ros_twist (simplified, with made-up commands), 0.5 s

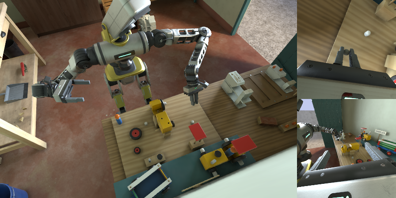R 276 -247 308, 32 94 -7, 93 -30 21, 110. L 414 321 59, 54 -2 -84, 15 -98 12, 18. Base. Camera 809 -86 918, -52 15 -84, 34 94 -5

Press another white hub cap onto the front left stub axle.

right_twist: {linear: {x: 0.000, y: 0.000, z: 0.000}, angular: {x: 0.00, y: 0.00, z: 0.00}}
right_gripper: {position: 0.110}
left_twist: {linear: {x: 0.069, y: -0.096, z: 0.026}, angular: {x: -1.18, y: 0.55, z: 0.72}}
left_gripper: {position: 0.009}
cmd_vel: {linear: {x: 0.000, y: 0.000}, angular: {z: 0.000}}
